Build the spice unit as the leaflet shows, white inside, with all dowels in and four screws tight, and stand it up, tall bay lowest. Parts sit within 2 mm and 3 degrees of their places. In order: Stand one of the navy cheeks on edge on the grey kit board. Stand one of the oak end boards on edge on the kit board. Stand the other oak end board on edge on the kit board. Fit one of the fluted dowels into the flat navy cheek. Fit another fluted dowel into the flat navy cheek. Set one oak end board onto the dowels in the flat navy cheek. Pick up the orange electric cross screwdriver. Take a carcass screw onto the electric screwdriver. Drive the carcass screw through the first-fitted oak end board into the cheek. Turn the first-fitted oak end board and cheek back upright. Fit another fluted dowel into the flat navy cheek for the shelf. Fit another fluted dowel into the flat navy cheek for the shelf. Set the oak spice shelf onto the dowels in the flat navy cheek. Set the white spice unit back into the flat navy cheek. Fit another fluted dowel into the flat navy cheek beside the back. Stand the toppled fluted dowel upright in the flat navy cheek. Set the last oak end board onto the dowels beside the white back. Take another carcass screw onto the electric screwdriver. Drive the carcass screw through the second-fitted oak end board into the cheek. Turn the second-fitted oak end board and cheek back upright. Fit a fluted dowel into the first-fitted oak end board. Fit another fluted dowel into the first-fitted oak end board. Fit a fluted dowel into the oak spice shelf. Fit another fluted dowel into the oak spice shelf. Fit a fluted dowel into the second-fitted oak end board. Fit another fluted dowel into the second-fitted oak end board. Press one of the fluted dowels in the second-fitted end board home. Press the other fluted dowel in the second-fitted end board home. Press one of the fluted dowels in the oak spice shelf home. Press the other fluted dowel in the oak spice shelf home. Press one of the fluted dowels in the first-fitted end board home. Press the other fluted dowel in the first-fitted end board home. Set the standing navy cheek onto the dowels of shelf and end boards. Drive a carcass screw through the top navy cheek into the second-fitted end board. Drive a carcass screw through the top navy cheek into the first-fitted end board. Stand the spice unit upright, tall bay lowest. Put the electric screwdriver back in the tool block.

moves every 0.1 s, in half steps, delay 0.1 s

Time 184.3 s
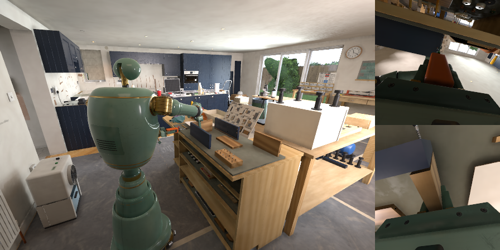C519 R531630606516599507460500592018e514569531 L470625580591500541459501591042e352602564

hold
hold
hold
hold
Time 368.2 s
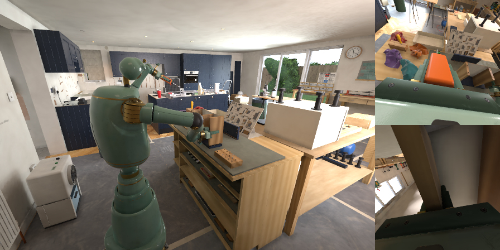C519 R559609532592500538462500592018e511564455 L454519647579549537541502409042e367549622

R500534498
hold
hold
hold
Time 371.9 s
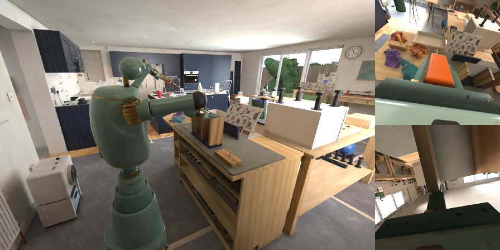C519 R554578530588530537462500592000e514535444 L454519647579549537541502409042e367549622

hold
R502554498
hold
R502554496
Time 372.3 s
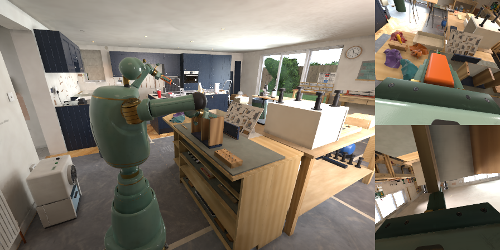C519 R554579530589529537462500592000e514535444 L454519647579549537541502409042e367549622

hold
R502554498
hold
hold
hold
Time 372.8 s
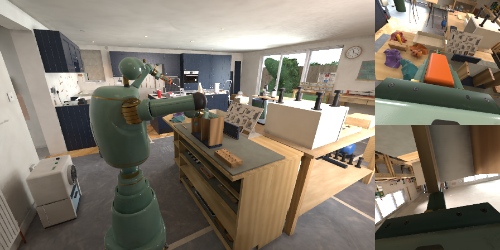C519 R554579530589529537462500592000e514536444 L454519647579549537541502409042e367549622

R502554498
hold
hold
hold
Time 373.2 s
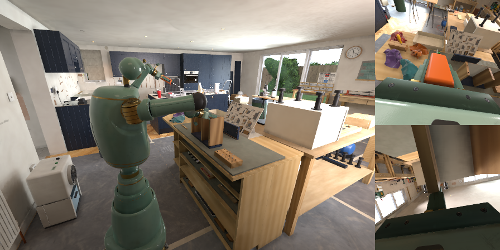C519 R554579530589529537462500592000e514536444 L454519647579549537541502409042e367549622

R502554498
hold
hold
hold
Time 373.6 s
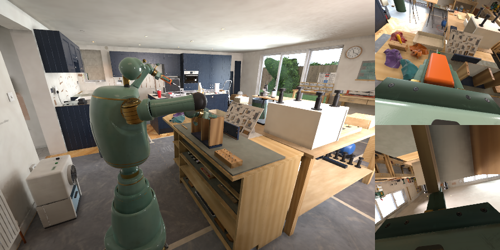C519 R554579530589529537462500592000e514536444 L454519647579549537541502409042e367549622

R502554498
hold
hold
hold
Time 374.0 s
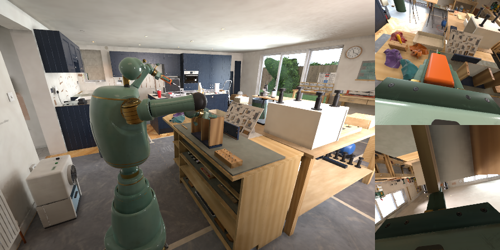C519 R554579530589529537462500592000e514536444 L454519647579549537541502409042e367549622

hold
R502554498
hold
hold
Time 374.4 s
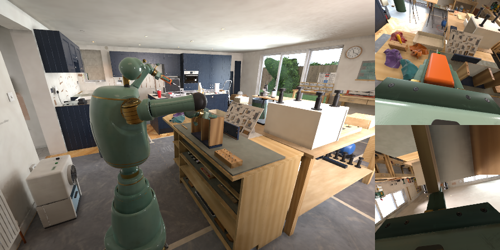C519 R554580530589529537462500592000e514536444 L454519647579549537541502409042e367549622

R502554498
hold
hold
R502554498
hold
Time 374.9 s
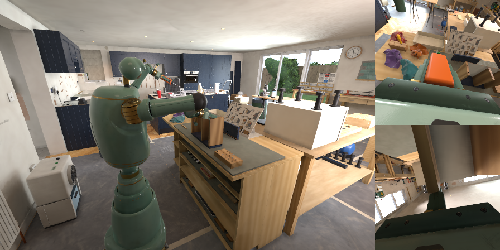C519 R554580530589529537462500592000e514536444 L454519647579549537541502409042e367549622

hold
hold
R502554498
hold
hold
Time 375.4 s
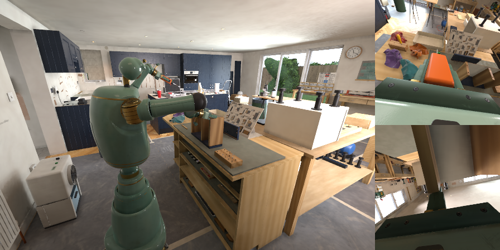C519 R554580530589529537462500592000e514536444 L454519647579549537541502409042e367549622

hold
hold
hold
R502554498
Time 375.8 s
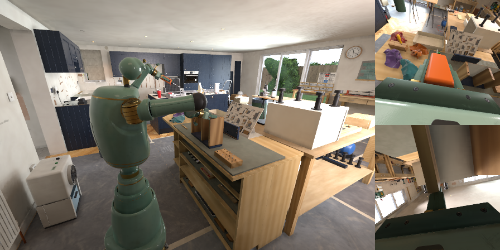C519 R554580530589529537462500592000e514536444 L454519647579549537541502409042e367549622

hold
hold
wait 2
R502554498
hold
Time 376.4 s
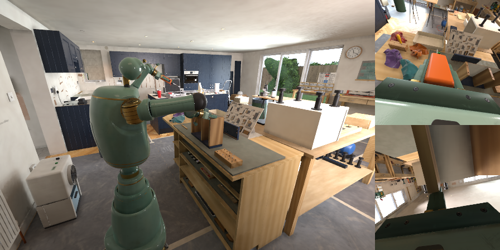C519 R554580530589529537462500592000e514536444 L454519647579549537541502409042e367549622

hold
hold
hold
R502554498
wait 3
R504556498
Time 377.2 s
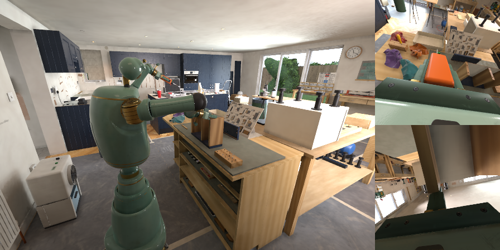C519 R554580530589529537462500592000e514536444 L454519647579549537541502409042e367549622

hold
hold
R502556498493500516500
hold
hold
